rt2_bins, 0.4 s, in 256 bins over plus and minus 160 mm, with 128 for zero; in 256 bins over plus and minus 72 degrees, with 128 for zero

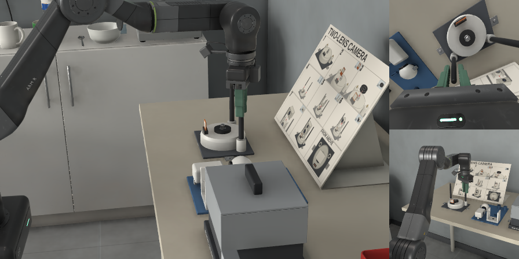R 709 125 115, 0 0 -100, 35 94 0, 19. Camera 493 -1344 698, 6 92 -39, 100 -8 -3

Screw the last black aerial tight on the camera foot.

0 128 128 128 128 129 164 237
